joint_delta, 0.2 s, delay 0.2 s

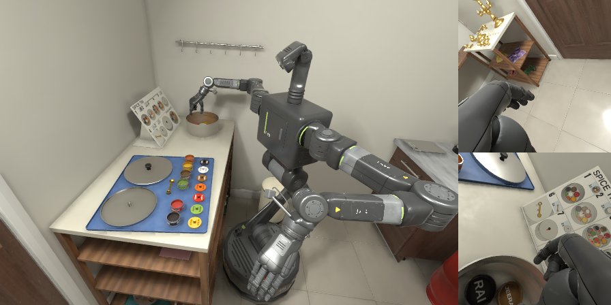R joints 95 119 -93 89 113 -61 -49, 229 -661 153, 1 -6 -100, 98 21 0, 41, tips 15 8 125, 15 85 126, 6 44 74, -10 40 66, -21 39 60. L joints 83 97 -82 124 62 -65 53, 376 452 168, 0 0 -100, -94 -34 0, 96, tips 15 12 123, 21 -106 124, 4 -106 125, -13 -107 122, -28 -104 102. Torso joints 330. Base. Camera 620 681 747, -37 -75 -55, -91 41 5

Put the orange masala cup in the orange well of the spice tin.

R432436534662304624796500t500500500i500500500m500500500r500500499l500500500 L503502503502504497498500 T498 B500500500
